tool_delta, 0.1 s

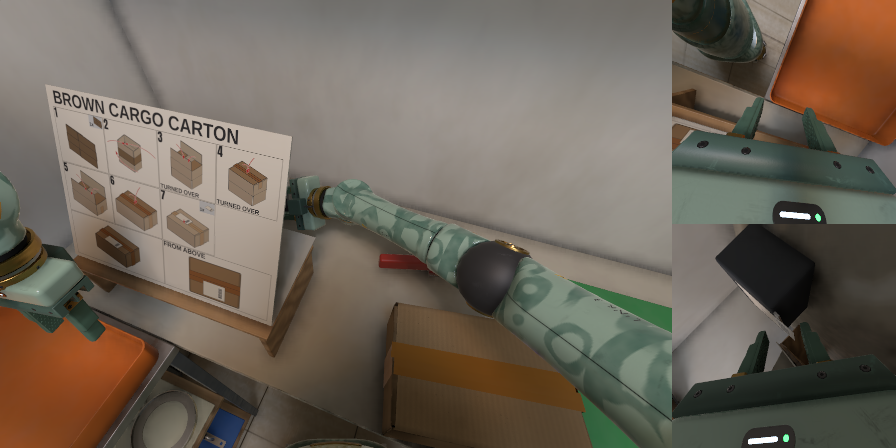R -141 501 478, -83 41 38, 13 81 -58, 45. L -359 397 148, -4 99 -16, -98 -1 17, 55. Base. Head 0 50. Camera 588, 0 77 64, 100 0 0

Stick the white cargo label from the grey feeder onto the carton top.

R500500501500500500460 L500500500 B500500500
